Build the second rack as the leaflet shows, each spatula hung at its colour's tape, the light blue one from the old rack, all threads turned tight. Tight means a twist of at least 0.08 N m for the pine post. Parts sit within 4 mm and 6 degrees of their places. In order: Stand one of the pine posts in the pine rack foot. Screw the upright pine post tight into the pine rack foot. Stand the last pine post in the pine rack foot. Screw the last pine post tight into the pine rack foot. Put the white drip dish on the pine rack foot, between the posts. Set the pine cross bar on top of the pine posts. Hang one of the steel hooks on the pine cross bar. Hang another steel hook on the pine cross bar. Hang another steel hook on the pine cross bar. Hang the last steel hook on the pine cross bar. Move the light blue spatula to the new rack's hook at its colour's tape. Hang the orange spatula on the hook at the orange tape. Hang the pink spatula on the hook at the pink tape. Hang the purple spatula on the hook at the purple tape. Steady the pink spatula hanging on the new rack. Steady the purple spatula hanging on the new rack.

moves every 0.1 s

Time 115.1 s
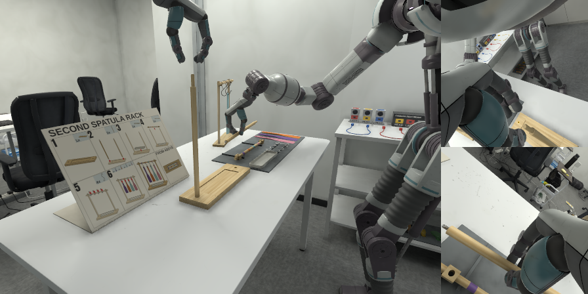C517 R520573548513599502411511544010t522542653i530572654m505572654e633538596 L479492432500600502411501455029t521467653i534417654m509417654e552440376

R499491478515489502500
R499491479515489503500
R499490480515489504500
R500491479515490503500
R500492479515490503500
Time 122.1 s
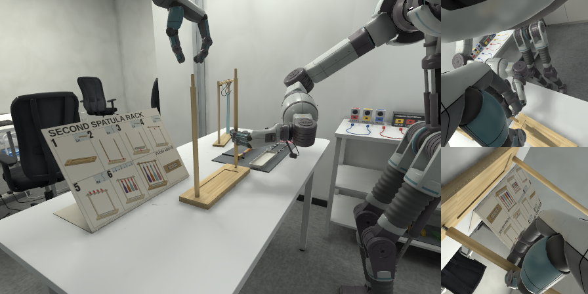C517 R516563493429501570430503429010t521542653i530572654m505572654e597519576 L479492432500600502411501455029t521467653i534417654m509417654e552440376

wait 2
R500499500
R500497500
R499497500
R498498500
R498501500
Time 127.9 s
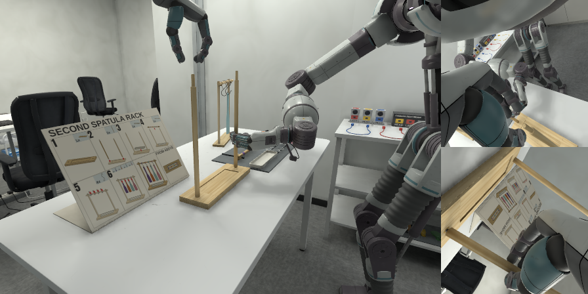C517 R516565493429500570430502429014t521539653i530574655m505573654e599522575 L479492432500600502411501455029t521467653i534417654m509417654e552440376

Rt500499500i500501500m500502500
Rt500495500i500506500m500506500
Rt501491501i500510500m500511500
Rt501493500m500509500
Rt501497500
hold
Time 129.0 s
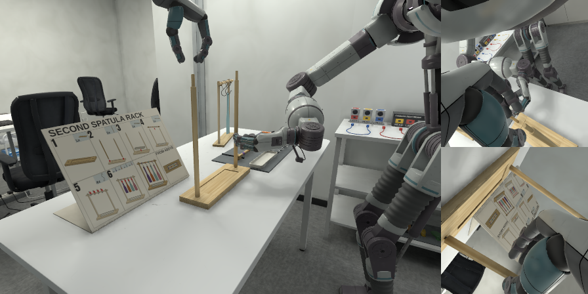C517 R522565487429501570430501429033t522531653i530584655m505585655e600524573 L479492432500600501411501455029t521467653i534417654m509417654e551440376

R522500478e500508484
R517500483e500507487
R511501490
R504500496
hold
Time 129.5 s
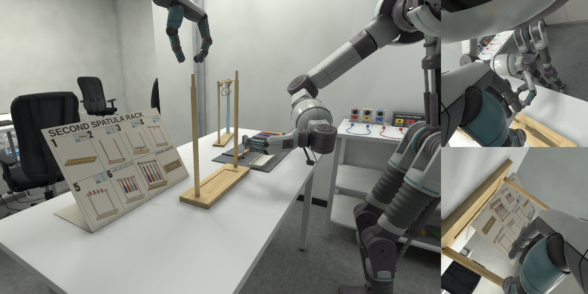C517 R528565480429500570430502429033t522531653i530584655m505585655e600527567 L479492432500600502411501455029t521467653i534417654m509417654e552440376

hold
hold
Rt500499501i500503501
Rt499488503i500515503m501508502
Rt499472502i502528502m502524502
Rt501466499i503537498m503536501
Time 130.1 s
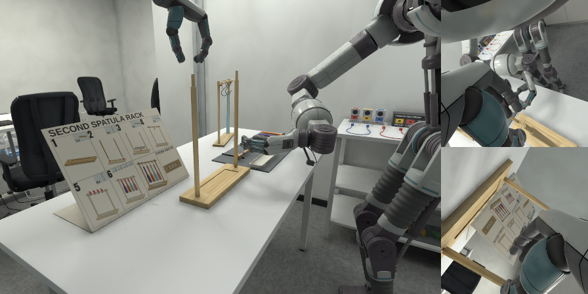C517 R528565480429500570430502429059t521518656i531601658m506595656e600528567 L479492432500600502411501455029t521467653i534417654m509417654e551440376

Rt501468496m503529500
Rm502522497
Ri501506499
hold
hold
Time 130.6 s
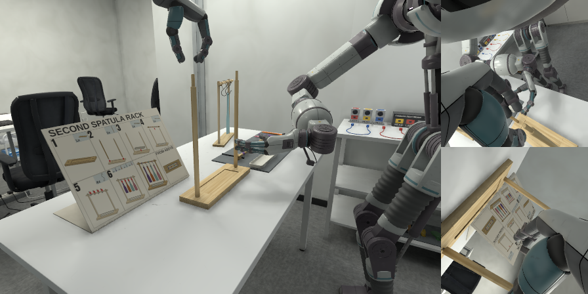C517 R528565480429500570430502429119t522487652i534629654m509630654e600528567 L479492432500600502411501455029t521467653i534417654m509417654e551440376

hold
Lt500502500i500497501m500499500
Lt500512502i500485503m499491502
Lt500529502i498468502m499477503
Lt500535500i496465499m497462501
Lt500533497i496471496
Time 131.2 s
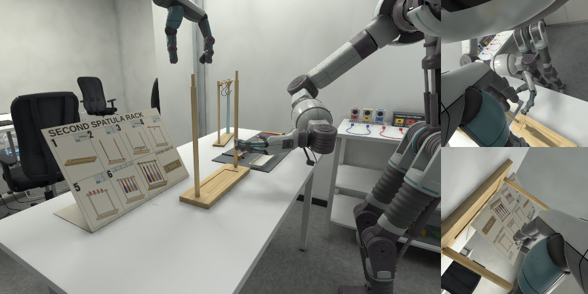C517 R528565480429500570430502429119t522486652i534627654m509630654e600528567 L479492432500600502411501455083t521493655i532386657m508393657e551440376

Li498484497m498477498
Lt500510498m499488498
hold
Ri500501500m500499500
R501491503499499498500t500503501i500497500m500495500 L504501502500497500500
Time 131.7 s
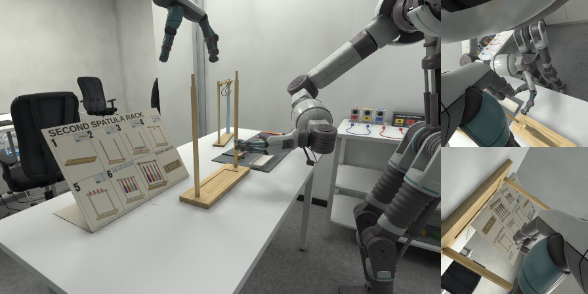C517 R528565480429500570430502429119t522486652i534628654m509630654e600528567 L479492432500600502411501455119t521514652i530372654m506369655e551440376

R503478508497497494500t500507501i500493500m500492500 L510503505500492501500
R505464513495496489500t500510501i500491500m500490500e497479532 L516505507500487502500
R508455515493495486500t500510501i500491500m500490501e497474536 L521506508500484502500
R507451515493495485500t500510500i500490500m500489500e498472536 L523507509501482502500
R505453514493495485500t500510500i500490500m500489500e498473533 L523509510501482502500
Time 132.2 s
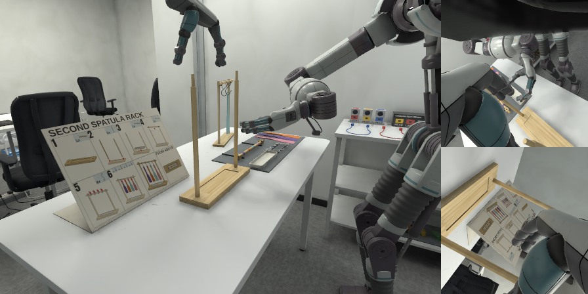C517 R531547486426522563437508423095t522500654i534614655m509615655e599517583 L487495436496600500424497435119t521514652i530373654m506369655e559441364

R502455513492495485500t500510500i500490500m500489500e498472530 L522510509501482502500
R500457512492495485500t500510500i500490500m500490500e498472526 L522512509502481501500
R499457510492495485500t500510500i500489500m500490500e497471523 L522512509503481502500
R498459508492496484500t500510500i500489500m500489500e496471519 L521513508503482502500
R496462507493496484500t500509500i500489500m500489500e496472516 L521514508503482502500
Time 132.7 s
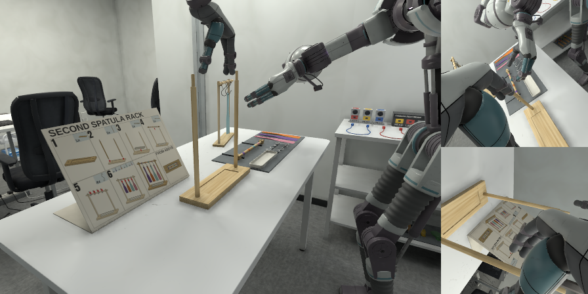C517 R532525492430550551448513416061t522516654i534597655m509598654e598501597 L498501441492600500450496413119t521514652i530373654m506369655e571443349

R495464505493495484500t500509500i500489500m500489500e496473514 L520516508503482502500
R493468504492495484500t500509500i500495500m500495500e496475512 L519519507503481502500
R491470503492496485500t500510500i500496500m500495500e495476510 L517519506503481501500
R490471502492496485500t500502499i500497499 L516520506503482501500
R489473501492495484500t501511497i499492498m500492498 L515522505503482502500
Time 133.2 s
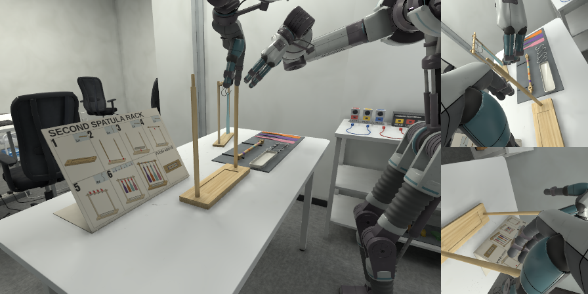C517 R529509493444575536460514409037t522529653i533586655m509587654e595488603 L508511445489599500483498401119t521514652i530373654m506369655e582447339

R487474501492495484500t500502500i500499500m500499500 L514524505503482502500
R486476500492495484500t500504500i500500501m500499500 L512526504504482501500
R485478499492496484500t500509499i500496500m500496499 L509529504504482501500
R484480498492496484500t499500500i500501500m500500501 L506533502503481501500
R484481498492495485500t499496501m500503501 L503536502503481500500e507504495
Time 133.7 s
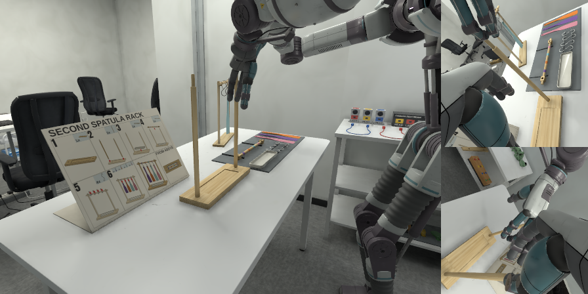C517 R523497492467592520473511404023t522537652i533581654m509582654e591480601 L513525447487599501517503402119t521514652i530373654m506369655e590451333

R483483500492495485500m500504501 L500537502503482500500
R483484502492496485500i500502500 L497539502503482500500
R484485504492496485500 L494541501502482499500
R486488507493497486500 L488543501502482499500
R488494510494497488500 L483545501502481499500
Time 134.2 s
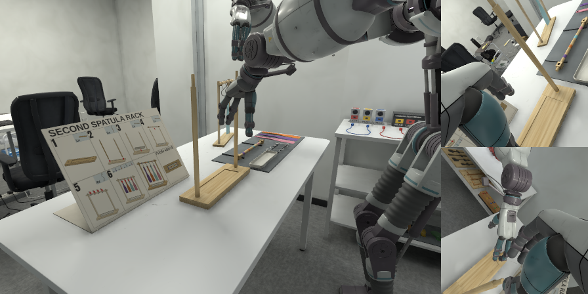C517 R516488492493600504483503402034t521531653i533585654m509585655e586478595 L511546448488599501549507413119t521514652i530373654m506369655e588455335

R492505509496498493500 L479545501502481498500
R497516505499500497500 L477543502501482497500e479517518
R500516501 L474540504501482497500
L472538505501482497500
L471536505501482496500
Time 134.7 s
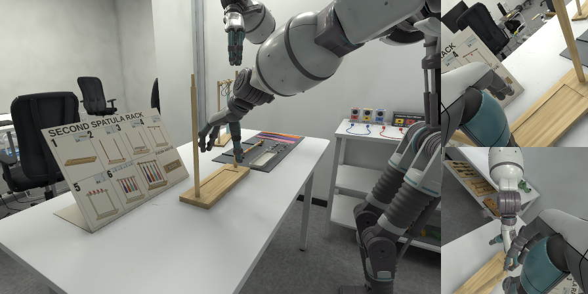C517 R514493495500600500484500401034t521531653i533585654m509585655e587481594 L498569449495600501576504435119t521514652i530373654m506369655e577465344

R500500500 L471533505500483496500
L477531505500486497500
L485530504500491499500
L492527502500495500500e492514513
L497524501
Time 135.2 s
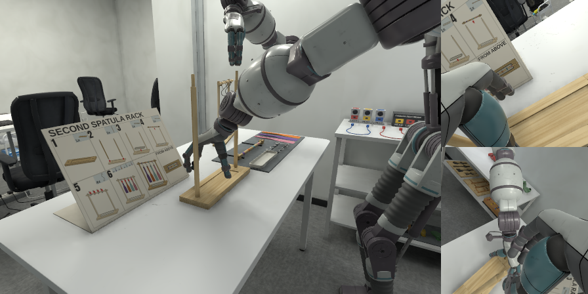C517 R514493495500600501484501401034t521531653i533585654m509585655e587481594 L489585452501600501588500452119t521514652i530373654m506369655e569475355

L499517500
hold
L500501500
hold
hold
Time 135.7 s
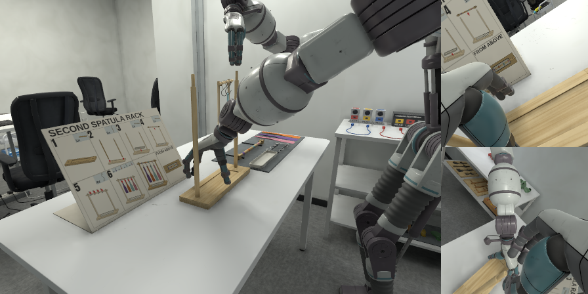C517 R514493495500600501484501401034t521531653i533585654m509585655e587481594 L488589452500600501588501452119t521514652i530373654m506369655e569477356

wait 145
R500501500 L500501499
R502508502 L501505498500501500500
R503516503499500500500 L502509497499501500500
R502522503 L503512497499501500500
R501523502 L502511497499501500500
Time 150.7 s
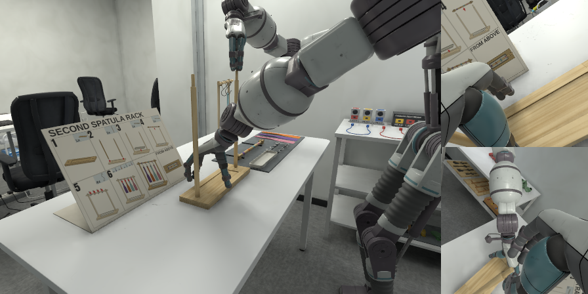C517 R515499495500600500484500401034t521531653i533585654m509585655e589485596 L489593451500600500587500451119t521514652i530373654m506369655e569479356

R500523500e505509503 L501511498
R500524499 L500511499
R500522500 L500512499
R500519500 L500511500
R500511500 L500507501
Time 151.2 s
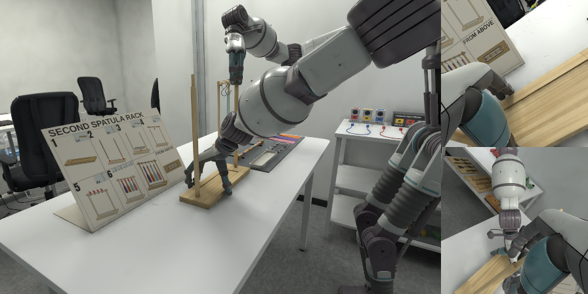C517 R515511496500600500484500401034t521531653i533585654m509585655e592491596 L490599450500600500587500451119t521514652i530373654m506369654e569482358

hold
R500500500
hold
L500502500
hold
Lt500494501i500501500m500501500
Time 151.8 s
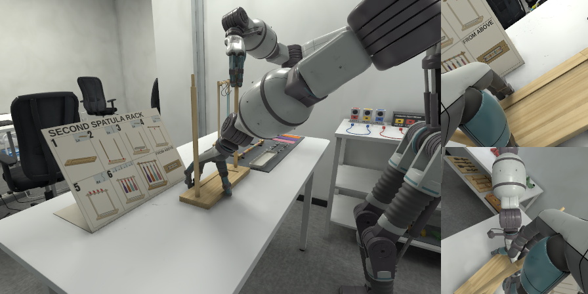C517 R515512496500600500484500401034t521531653i533585654m509585655e592491596 L489599450499600500587501451119t521514652i530373654m506370654e569483358

Lt500490501i500504500m500505500
Lt500491501i500503500
Lt500498501i500496499m500506501
Lm500506500
hold
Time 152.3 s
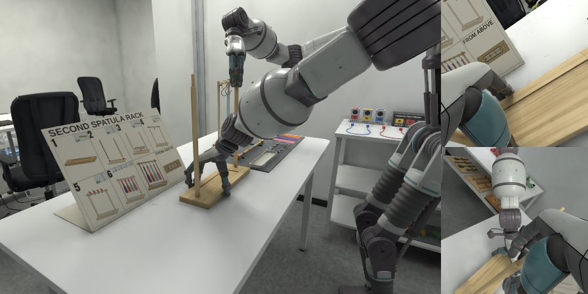C517 R515512496500600500484500401034t521531653i533585654m509585655e592491596 L489599450499600500587501451115t521510653i530375655m506374654e569483358

Lm500506500
Lm500507501
Lt500499500
Lm500506501
Lm500506501
Lt500493502i500503501m500502501
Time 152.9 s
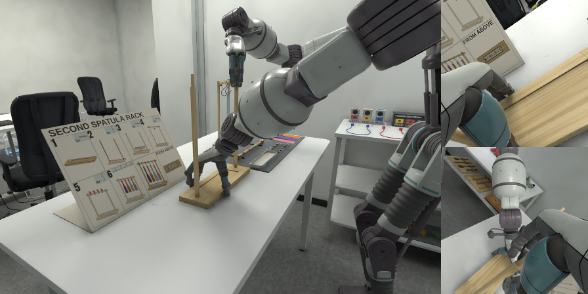C517 R515512496500600500484500401034t521531653i533585654m509585655e592491596 L489599450499600500587501451113t521509653i530373654m506380654e569483358

R500500500 Lt500486503i500507502m500504500
Lt500479503i500511503m500506500
Lm500508500
Lt500483502m500509500
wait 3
L501503500
L500504500
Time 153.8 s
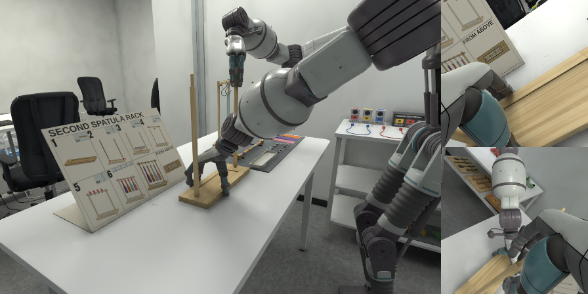C517 R515512496500600500484500401034t521531653i533585654m509585655e592491596 L489599450499600500587501451107t521505654i530376656m506379654e569483358

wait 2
Rt500502500m500499500
Rt500505500i500497500m500495500 L501504499
Rt500506500i500496500m500495500 L501505499
R499500500500501500500t500505500m500495500
Rt500504500i500496500m500495500
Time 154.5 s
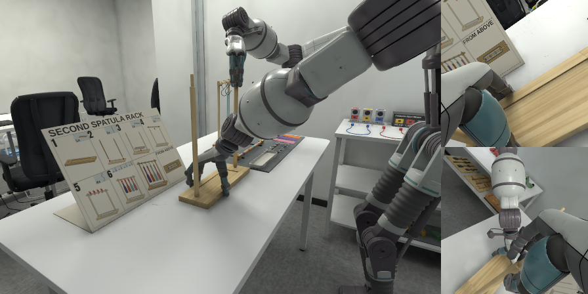C517 R515512496500600500483500401023t521538653i533581654m509580655e592491596 L489599450499600500587501451107t521505654i530376656m506379654e569483358

Rt500504500i500496500m500495500
Rt500504500i500496500m500495500
R499500500500501500500t500504500i500496500m500499500
Rt500504500i500496500
R499500500500503500500t500504500i500496500
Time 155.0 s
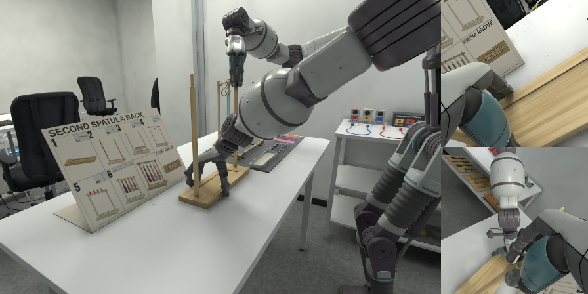C517 R515512496500600500482500402012t522544653i533575654m509577655e592491597 L489599450499600500587501451107t521505654i530376656m506379654e569483358

R500500500500514500500t500504500i500496500
R500501500500527499500t500502500i500496500
R500501500500536500500t500504499i500499500m500496499e512510510
R500500500500541500500t501513495i499496498m499492497
R500500499500544500500t502520492i499492497m499488495
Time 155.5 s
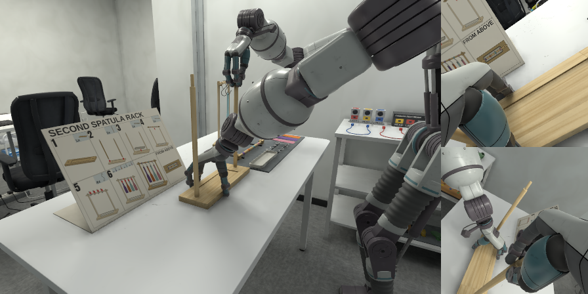C517 R516512496501600500430500428004t522549652i533571654m509576655e597494601 L489599450499600500587501451107t521505654i530376656m506379654e569483358

R500500499501545500500t502517493i499493497m499489495
R500500499501546501500i499493497m500489495
R499500499501550501500m500488495
R499499499501552500500t500516494
R500499500501545500500t500517494i498494498m499487495
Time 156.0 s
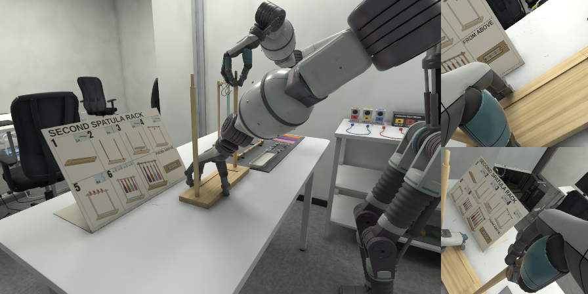C517 R516512495500600498400500509002t523550652i534569653m509576655e592498592 L489599450499600500587501451107t522505654i530376656m506380654e569483358

R500499500502534500500
R500499501502519500500
hold
Rt499515494m500488495
Rt498514495i499494498m500489495
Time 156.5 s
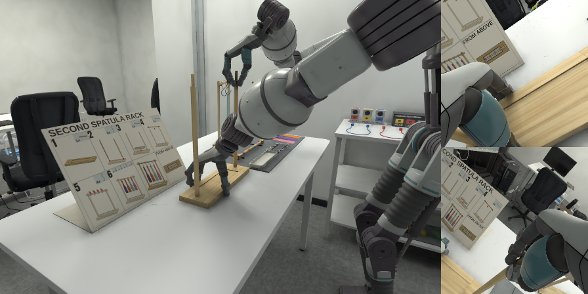C517 R516512495500600499405500532002t523550652i533570653m508576655e588499583 L489599450499600500587501451107t522506654i530376656m506380654e569483358

R499500500500500500500t498513495
hold
R500500501
hold
R499500500 Lt498484502i499508502m500508501
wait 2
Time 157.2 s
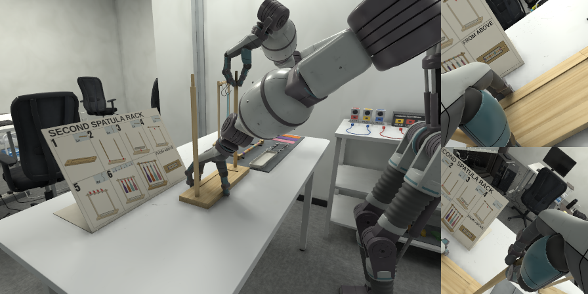C517 R516512494499600499405500532002t523550652i533569653m509575655e588499583 L489599450499600500587501451107t522506654i530377656m506380654e569483358

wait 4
Rt497513495i499496499
hold
Rt498507498i499498499m500494498
R500500502t501500500i500500499m500499500
R500500503t500499500i500501500m500501500
R500500502501499499500
R499500502501492500500t499499500i500501500m500501500
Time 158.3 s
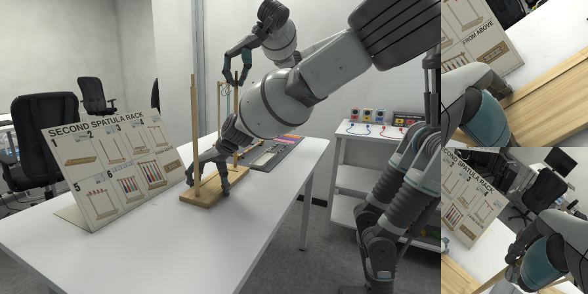C517 R516512494500600500405500530006t523548653i534571654m509577655e588499583 L489599450499600501587501451107t522506654i530377656m506380654e569483358

R499500502500481500500
R500500503499468500500t500494500i500505500m500505500
R500500503499456500500t499486500i500511500m500509499e518494535
R499500502499451500500t499486500i500513500
R499500501499453500500t499492500i499510500m500503499e514489527
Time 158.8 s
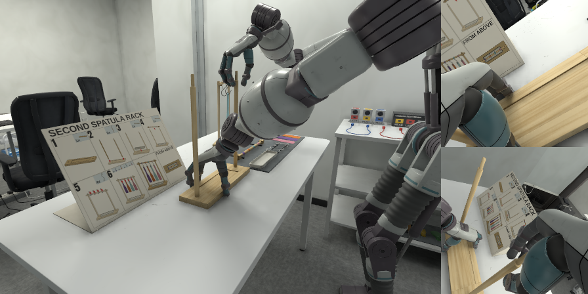C517 R516512496500600501408501461030t522535653i534584654m509586654e595496597 L489599450499600500587501451107t521506654i530377656m506380654e569483358

R499500500498455500500i500502500m500499500e508485521
R498500500498456500500i500498501m500497501
R498500501498456499500i500497501
R498500501498456499500t499500501 L500506499
R497499500499455500500
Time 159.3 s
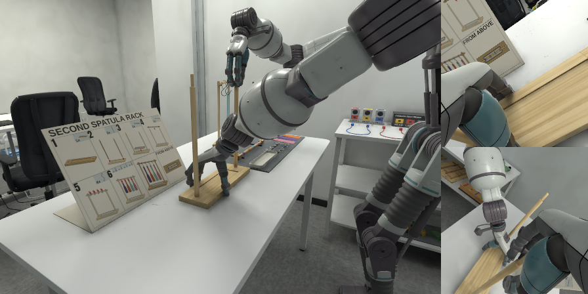C517 R516512496499600501466500406029t522533653i534583655m509583655e595491601 L489599450499600500587501451107t521506653i530377656m506380654e569483358

R497501499499454500500 L501505499
R497500499499452499500
R498501499500451499500e473481465
R498500498500449499500
R498499498501452499500e472464464
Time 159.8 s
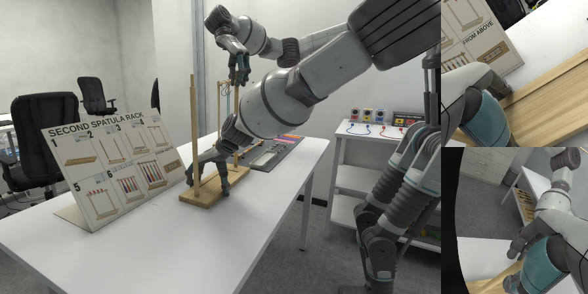C517 R515512496499600499553499415029t521534654i534583655m509583655e583484585 L489599450499600500587501451107t520506653i530377656m506380654e569483358

R499501498501460499500e476455474
R498499500501472500500e484459484
hold
R499500500501497499500
hold
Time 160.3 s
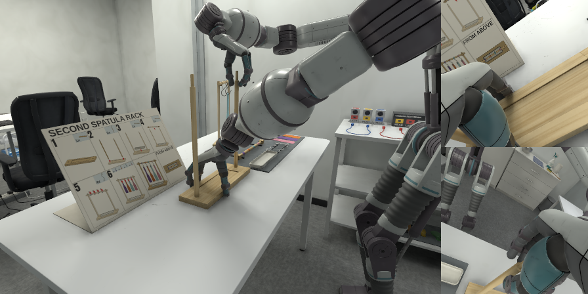C517 R515512496500600500578500437029t521534654i534583655m509583655e576470577 L489599450499600500587501451107t520506653i530377656m506380654e569483358

R499500500500500500500 L500505499
Rt500504500i500496500m501496500
Rt500506500i500494500m501494500
Rt500506500i500494500m500494500
R499501499500501500500t500506500i500494500m500493500
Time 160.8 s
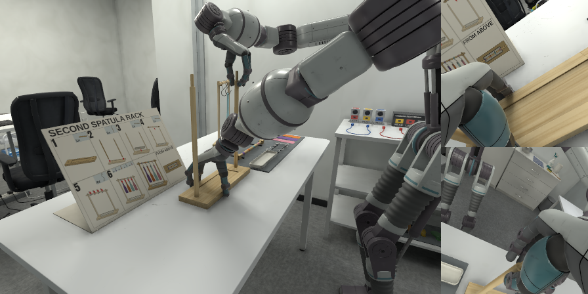C517 R515512496500600500578500437017t521540654i534577655m509577655e576470577 L489599450499600500587501451107t520506653i530377656m506380654e569483358

Rt500506500i500494500m500493500
R499501500500501500500t500506500i500494500m500498499
Rt500503498i500498499m500497498
Rt501509496i499497498m499494496 Lt501484503i500507502
R499500500500501500500t501513495i499496498m499491496
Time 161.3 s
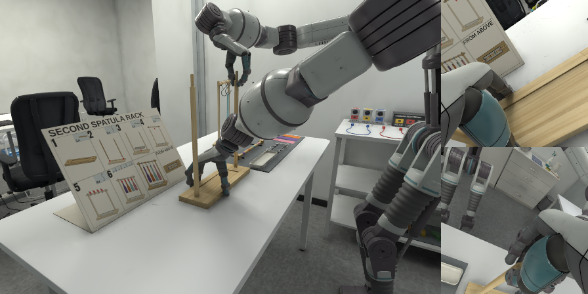C517 R515512496500600500577500436006t522545652i533570653m509574655e576470577 L489599450499600500587501451108t521506654i530377656m506380654e569483358

Rt501514495i499495498m499490496
R499500500500506500500t501511497i500498499m499491497
R499500500500517500500t500507498i500501500m499492497
R500500501500530500500e514505530 L501506499
R500500501500541500500t499508497
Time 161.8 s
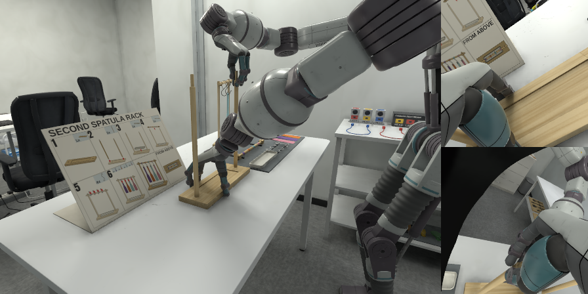C517 R515512496500600501552501415004t523546652i533568652m508574655e579472584 L489599450499600500587501451108t521507654i530377656m506380654e569483358

R500500501499547500500t499511497i500499500m500491496e525505545
R500500501499548500500t499513495i500497499m500490495 L501505499
R500500501499546500500t499516494i499496498m500488494
R500500500499543501500t499517494i499496499m499486494e522493533
R500500501499541501500t499517494i499496499m499485494
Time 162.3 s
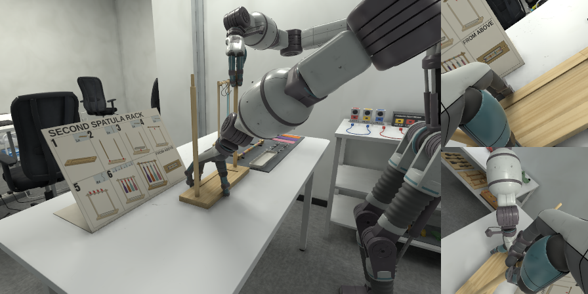C517 R515512496500600501470501404002t523548652i532565652m509575655e591471604 L489599450499600500587501451108t522507654i530377656m506380654e569483358

R500500501499539501500t499518493e514495520
R501500500499538500500t499517494m499484493
R501501501500538500500t498515494i500498499m499485494
R500501501501539500500t498514495m499487495
R500501501501540501500t498512495
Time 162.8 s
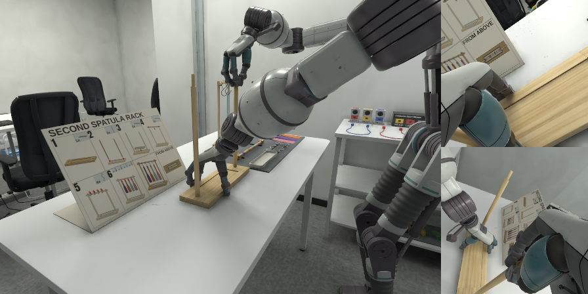C517 R516512495501600500415500448001t523549652i533565652m509576655e595468610 L489599451499600500587501451108t523507654i530377656m506380654e569483358

R500501501501542501500t497512496i500499500
R500501501501545500500t497511496m499485494
R499501501501548499500
R499501501501549500500t496510496m499487494e475502461
R500501501502545500500
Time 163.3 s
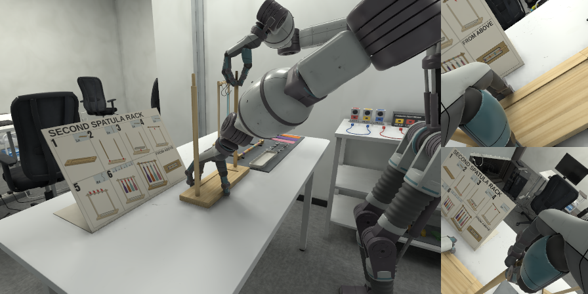C517 R515512495499600498404500529001t523548652i533565652m509575655e586471597 L489599451500600501587501451108t523507654i530377656m506380654e569483358

R500501501503537499500t496509496m499486494e479490466
R500501502502524499500e485482478 Lt497483502i500506501m499507501
R501501502502511500500 L501505497
Rt496512496
Ri499499499m499486494
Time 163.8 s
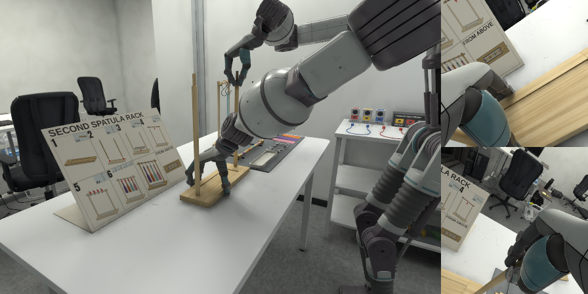C517 R515512495499600499417500556001t523548652i533565652m509575655e580467587 L489599451499600501587501451108t523507653i531377656m506381655e569483358

R500500500500500500500t496513495 L500505497
Rt495513495
Ri500498499
hold
hold
R501500502501500499500t497507498i500499500m500492497e500494501
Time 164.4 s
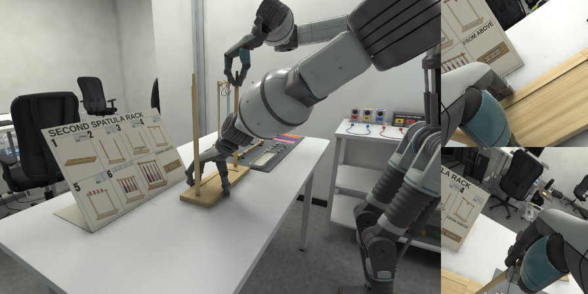C517 R515512495499600499417500556001t523548652i533565652m508575655e580467587 L489599451499600501587501451108t523507653i531377656m506381655e569483358

R502501503t500501500i499500500m500499500e500488502
Rt500499500i500501500m500501500e500486503
R501501502501497499500e501488505
R501501502501486499500t499499500i500501500e506491514
R501501503500474499500t499499500i499501500m500500499e514501526 L500505497t496482502m500506500
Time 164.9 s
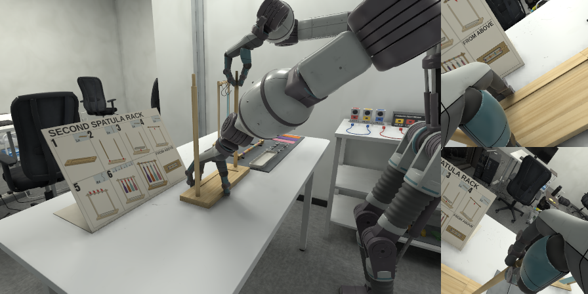C517 R516512495500600500410500543005t523547652i533568652m508577655e581461590 L489599451499600501587501451108t523507653i531377656m506381655e569483358

R501501504499461500500t499496500i499504500m500504500
R501501504499452500500t499490500i500512501m500508499
R500501504500451500500t499489501i500515501m500508499
R499501502499453500500i500514501m501503499e522494531
R498501500498457500500t499495501i501507501m501499500e516474523 L500505498
